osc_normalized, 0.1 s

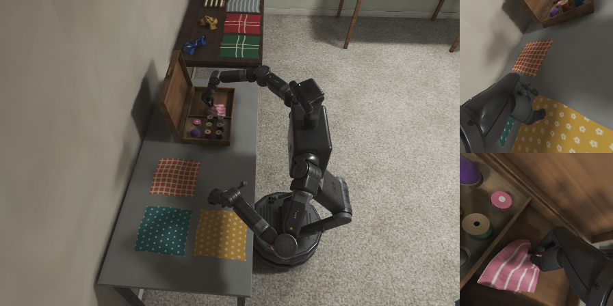R 551 -523 859, -29 1 -96, 96 0 -29, 0, tips 14 39 124, 17 53 126, 6 45 63, -10 43 56, -22 42 51. L 418 251 922, 0 0 -100, -77 64 0, 21, tips 15 -22 125, 15 -72 126, 7 -44 74, -10 -40 66, -22 -39 60. Base. Camera 285 1045 2336, 6 -62 -78, -100 -7 -2

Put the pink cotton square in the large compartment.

[0.033, -0.003, -0.031, 0.003, 0.024, 0.000, 1.00, 0.000, 0.000, 0.000, 0.000, 0.000, 0.000, 0.000, 0.000, 0.000, 0.000, 0.000, 0.000, 0.000, 0.000, 0.000, 0.000, 0.000, 0.000, 0.000, 0.000, 0.000, 0.56, 0.000, 0.000, 0.000, 0.000, 0.000, 0.000, 0.000, 0.000, 0.000, 0.000, 0.000, 0.000, 0.000, 0.000, 0.000, 0.000, 0.000, 0.000]
